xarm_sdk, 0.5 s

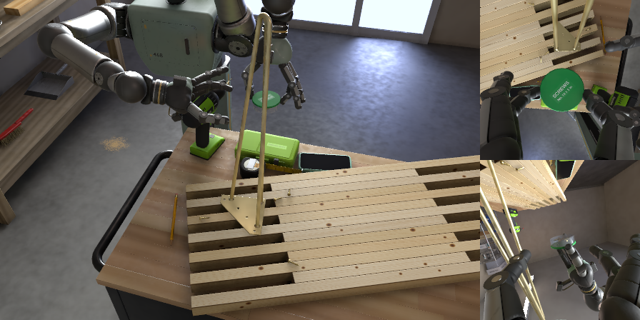R 515 320 271, -25 95 -19, -97 -22 13, 96, tips 0 -58 145, 23 102 129, 0 56 147, -23 102 129. L 480 423 289, 29 0 -96, 2 -100 1, 64, tips 0 45 145, 23 -79 145, 0 -37 146, -23 -82 144. Camera 1347 617 906, -70 -22 -69, -28 96 -1
right.set_servo_cartesian([514.6, 319.9, 270.7, 146.2, 76.5, -110.0])
right.set_gripper_position(645)
right.move_thumb(0.0, -57.7, 145.1)
right.move_index(23.0, 102.3, 129.2)
right.move_middle(0.0, 55.7, 146.8)
right.move_ring(-23.0, 102.3, 129.2)
left.set_servo_cartesian([480.0, 423.1, 289.2, 179.5, -16.8, 1.5])
left.set_gripper_position(435)
left.move_thumb(0.0, 45.1, 144.8)
left.move_index(23.0, -79.3, 144.9)
left.move_middle(0.0, -37.1, 146.2)
left.move_ring(-23.0, -82.2, 143.7)

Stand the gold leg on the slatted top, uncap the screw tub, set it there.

right.set_servo_cartesian([503.3, 360.7, 264.8, 174.0, 85.8, -80.7])
right.set_gripper_position(647)
right.move_thumb(0.0, -58.1, 145.0)
right.move_index(23.0, 102.9, 129.1)
right.move_middle(0.0, 56.0, 146.1)
right.move_ring(-23.0, 102.9, 129.1)
left.set_servo_cartesian([476.3, 450.4, 278.2, 179.7, -16.8, 11.8])
left.set_gripper_position(335)
left.move_thumb(0.0, 28.1, 143.0)
left.move_index(23.0, -80.0, 144.5)
left.move_middle(0.0, -13.0, 141.2)
left.move_ring(-23.0, -82.7, 143.4)
